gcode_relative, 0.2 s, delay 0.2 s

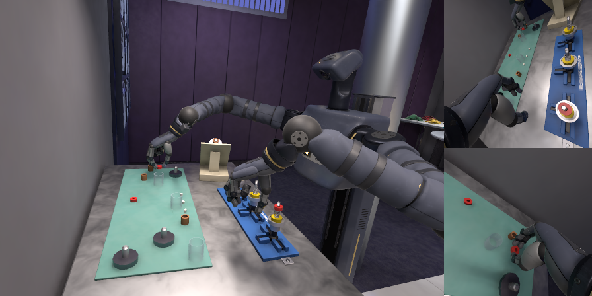R 657 -223 924, 1 0 -100, 99 -16 1, 15, tips 15 32 123, 24 61 125, 6 63 125, -10 41 58, -21 40 52. L 508 249 987, 0 0 -100, -61 79 0, 43, tips 15 -17 124, 24 -76 125, 7 -76 125, -10 -41 64, -21 -40 57. Base. Camera 777 749 1281, -35 -90 -27, -94 34 8

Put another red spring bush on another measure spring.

T1 G91 G1 X-27.2 Y36.6 Z14.0 A-0.2 B-0.3 C6.6 S0.4
T1 M100 (little) -0.4 0.9 -0.9
T2 G91 G1 X39.3 Y2.3 Z-16.4
T2 M100 (ring) 0.0 1.0 0.8
